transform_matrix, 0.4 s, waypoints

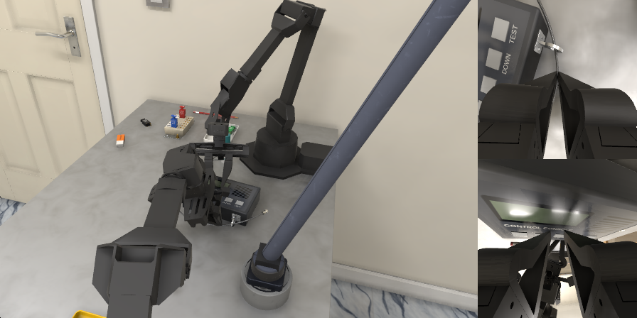R 167 -215 59, -18 70 -69, -97 -23 1, 16. L 139 -123 27, -32 -16 -93, -17 98 -11, 2. Camera -32 449 608, 18 -81 -56, -97 -25 5
right matrix: 0.155 -0.972 -0.176 0.167 -0.674 -0.235 0.700 -0.215 -0.722 0.010 -0.692 0.059; gripper: 0.016
left matrix: -0.931 -0.174 -0.320 0.139 -0.127 0.978 -0.164 -0.123 0.341 -0.112 -0.933 0.027; gripper: 0.002

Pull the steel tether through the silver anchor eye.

right matrix: 0.157 -0.972 -0.177 0.167 -0.674 -0.236 0.700 -0.215 -0.722 0.010 -0.692 0.059
left matrix: -0.931 -0.176 -0.318 0.138 -0.129 0.978 -0.165 -0.123 0.340 -0.113 -0.934 0.028; gripper: 0.026
